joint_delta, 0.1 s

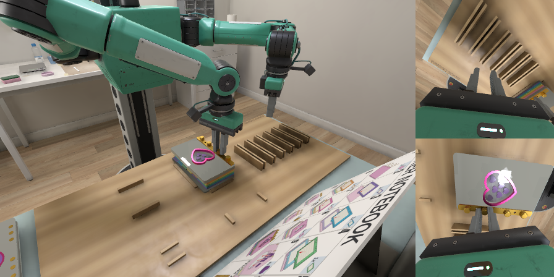R joints 109 12 -121 88 -68 65 141, 603 -8 74, 0 0 -100, -96 -27 0, 14. L joints 88 45 -84 102 89 -94 -92, 592 221 121, 1 0 -100, 51 -86 1, 24. Torso joints 550. Base. Camera 996 -348 449, -67 50 -55, 60 80 0

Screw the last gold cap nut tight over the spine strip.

R500500501498501502498515 B500500500
